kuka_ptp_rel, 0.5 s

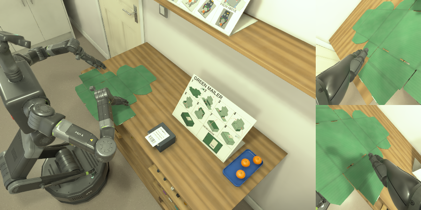R joints 61 57 -62 129 60 -81 50, 383 -177 864, -23 0 -97, 93 31 -22, 29, tips 55 104 74, 26 143 97, 4 153 102, -17 145 98, -40 121 88. L joints 45 54 -38 118 61 -87 29, 431 235 866, -23 1 -97, -92 31 22, 29, tips 55 -104 74, 27 -143 97, 5 -153 102, -17 -145 97, -39 -121 88. Torso joints 250. Base. Camera 111 -1014 1932, 38 51 -78, 80 -60 0

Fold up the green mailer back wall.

R: PTP_REL {A1 -10.51, A2 9.21, A3 -0.82, A4 4.70, A5 -6.69, A6 24.86, A7 -13.52}
R: GRIP(29.1)
R: SET_middle({middle_x 0.1, middle_y 0.2, middle_z -0.8})
L: PTP_REL {A1 -6.72, A2 3.35, A3 4.78, A4 -12.37, A5 12.73, A6 20.93, A7 -32.59}
L: GRIP(28.5)
L: SET_middle({middle_x 0.1, middle_y -0.8, middle_z -1.0})
